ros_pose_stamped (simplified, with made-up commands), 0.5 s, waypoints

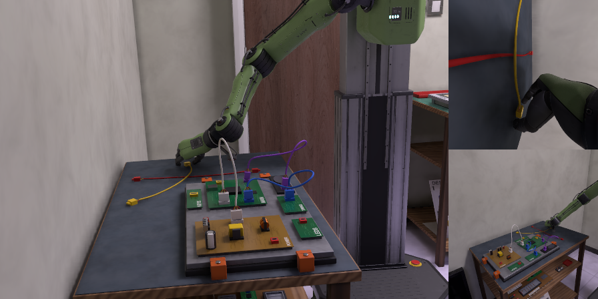R 105 -699 794, -74 -24 -63, 29 -96 3, 23, tips 16 20 125, 15 73 126, 7 44 74, -10 40 66. Base. Camera 1671 -613 1271, -96 3 -27, 4 100 -5
pose: {position: {x: 0.1045, y: -0.6985, z: 0.7943}, orientation: {x: 0.894, y: 0.129, z: -0.422, w: 0.075}}
gripper: {position: 0.0232}
thumb: {thumb_x: 0.0156, thumb_y: 0.0204, thumb_z: 0.1248}
index: {index_x: 0.0149, index_y: 0.0734, index_z: 0.1258}
middle: {middle_x: 0.0067, middle_y: 0.0438, middle_z: 0.0738}
ring: {ring_x: -0.0102, ring_y: 0.0404, ring_z: 0.0662}
base: {forward: 0.0000, left: 0.0000, turn_left: 0.000}

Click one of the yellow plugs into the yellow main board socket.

pose: {position: {x: 0.1046, y: -0.6989, z: 0.7940}, orientation: {x: 0.894, y: 0.129, z: -0.422, w: 0.075}}
gripper: {position: 0.0110}
thumb: {thumb_x: 0.0151, thumb_y: 0.0289, thumb_z: 0.1248}
index: {index_x: 0.0149, index_y: 0.0635, index_z: 0.1259}
middle: {middle_x: 0.0066, middle_y: 0.0431, middle_z: 0.0735}
ring: {ring_x: -0.0102, ring_y: 0.0404, ring_z: 0.0659}
